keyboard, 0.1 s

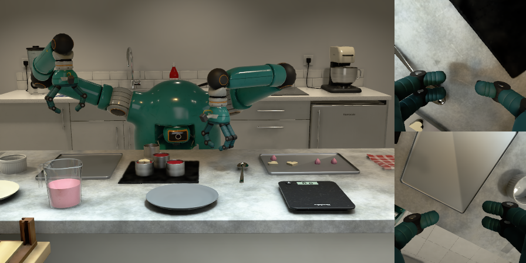R -464 258 1612, 1 100 -1, -83 0 -56, 55, tips 0 -36 135, 12 36 135, -12 36 135. L 65 375 1498, -1 100 -1, -69 0 72, 35, tips 0 27 130, 12 -25 131, -12 -25 131. Base. Camera 448, 0 21 98, 100 1 0

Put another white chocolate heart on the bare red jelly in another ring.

R> x1 L> d23 w5
